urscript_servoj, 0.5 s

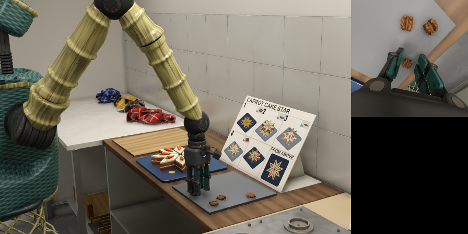R joints 156 27 -21 123 -31 -28 69, 539 -501 46, 0 0 -100, -95 -30 0, 38. Torso joints 591. Base. Camera -271 -1744 677, 49 84 -25, 86 -51 -4
servoj([2.7309, 0.4678, -0.3667, 2.1409, -0.5376, -0.4907, 1.2118])
rq_move(169)
set_torso([0.591])
set_base([0.000, 0.000, 0.0000])

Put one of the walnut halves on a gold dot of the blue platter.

servoj([2.6996, 0.4673, -0.3658, 2.1416, -0.5363, -0.4595, 1.2179])
set_base([0.000, 0.000, 0.0001])
